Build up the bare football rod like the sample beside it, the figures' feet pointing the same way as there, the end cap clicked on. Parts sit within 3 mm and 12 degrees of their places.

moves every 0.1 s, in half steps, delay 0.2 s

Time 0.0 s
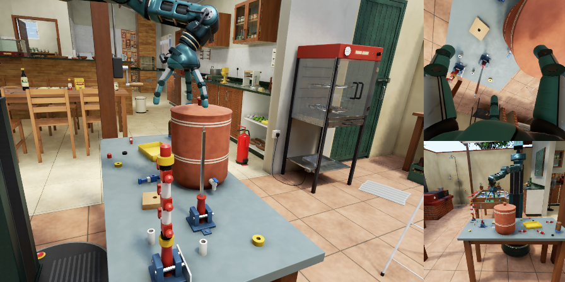C517 R477525446500600500592500539148t500416653i573542653m427542653e431447463

hold
R498506489t500506500i495497500m505497500
R494516472t500512500i490494500m510494500
R487530448t500511500i490494500m510494500
R481540430500498498500t500509500i491495500m509495500
R475548421t500506500i491495500m509495500e474560459
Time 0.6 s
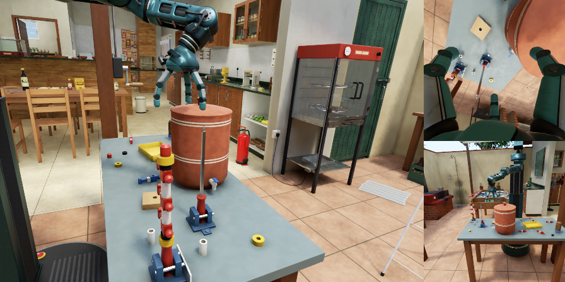C517 R476528441500600500592500539130t500427653i563537653m437537653e430452460

R467554419500496498500t500505500i491495500m509495500e466582460
R456564422500496498500t500505500i491495500m509495500e461594463
R448570431500492500500t500507500i491495500m509495500e451592471
R441576444498488502500t500508500i491495500m509495500e445598481
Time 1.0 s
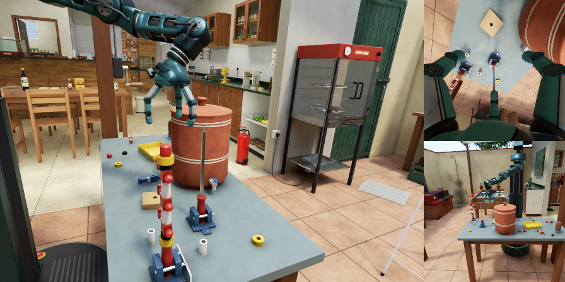C517 R469539424501600501591499541109t500434653i553531653m447531653e424466452

R437584471498482502500t500508500i490494500m510494500
R436586500498478502500t500508500i490494500m510494500
R444584539500472502500t500508500i490494500m510494500
R456576568500470502500t500508500i489494500m511494500
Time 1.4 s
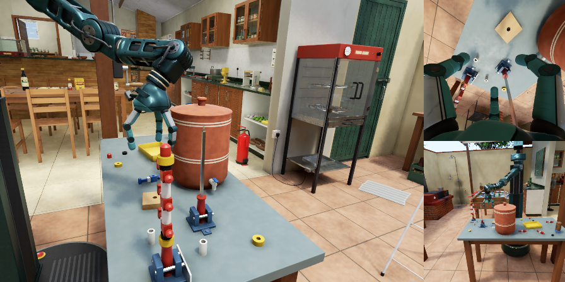C517 R456556417500600501586500552085t500444653i542524653m458524653e412488451

R467566591500468502500t500509500i490494500m510494500
R474556599498468502500t500512500i495497500m505497500
R479548604500468500500t500512500i496498500m504498500
R479544604500468500500t500505499i498499499m502499499
